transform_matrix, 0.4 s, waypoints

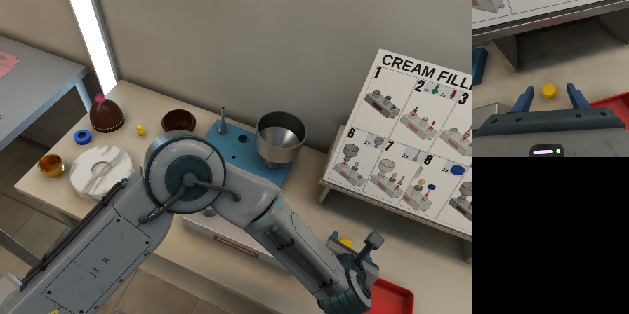R 611 -368 56, 75 -3 -66, -6 -100 -2, 68. Camera 219 -242 765, 53 26 -81, 51 -86 6
matrix: 0.653 -0.057 0.755 0.611 -0.052 -0.998 -0.031 -0.368 0.755 -0.018 -0.655 0.056; gripper: 0.068

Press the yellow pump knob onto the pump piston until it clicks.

matrix: 0.652 -0.060 0.756 0.610 -0.051 -0.998 -0.036 -0.365 0.756 -0.015 -0.654 0.051
